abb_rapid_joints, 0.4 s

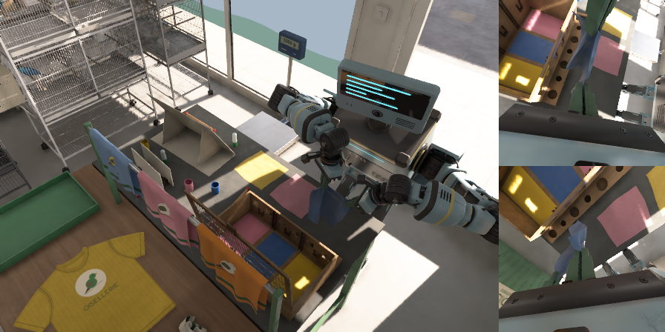R joints 156 13 -94 88 121 -93 104, 459 -5 285, 3 1 -100, -48 -88 -3, 3. L joints 144 51 -90 118 121 -63 -16, 443 97 252, 8 -60 -80, -99 -12 0, 2. Torso joints 339. Base. Camera 1252 377 1242, -51 -48 -72, -69 73 0
T_ROB_R: MoveAbsJ [155.6,12.8,-94.3,88.4,121.4,-93.3,104.3], vmax, fine, tool0;
T_ROB_R: g_MoveTo 2.7;
T_ROB_L: MoveAbsJ [144.2,51.2,-89.6,118.0,120.6,-62.9,-16.1], vmax, fine, tool0;
T_ROB_L: g_MoveTo 1.9;
Set_torso [338.7];
Set_base [0.0,0.0,0.0];

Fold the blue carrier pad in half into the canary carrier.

T_ROB_R: MoveAbsJ [155.2,12.5,-93.7,90.0,121.8,-93.3,121.6], vmax, fine, tool0;
T_ROB_R: g_MoveTo 5.1;
T_ROB_L: MoveAbsJ [146.7,49.3,-89.3,115.3,122.7,-70.9,-18.5], vmax, fine, tool0;
T_ROB_L: g_MoveTo 0.0;
Set_base [-0.1,0.0,0.0];
